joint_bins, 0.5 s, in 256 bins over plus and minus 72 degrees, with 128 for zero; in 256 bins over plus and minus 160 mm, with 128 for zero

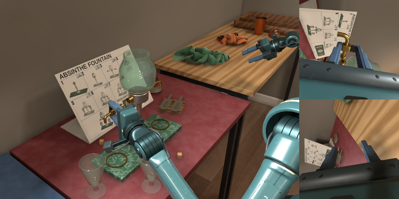R joints 63 73 -53 105 -97 45 59, 573 -319 193, 75 38 -54, -15 -69 -70, 62. L joints -10 49 37 113 -109 34 78, 497 492 237, 100 -7 0, 0 1 100, 37. Torso joints 305. Base. Camera -163 837 709, 69 -51 -51, -60 -80 -1

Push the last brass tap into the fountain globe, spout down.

128 128 128 128 128 128 128 143 130 129 125 128 128 127 128 1 128 128 128 128
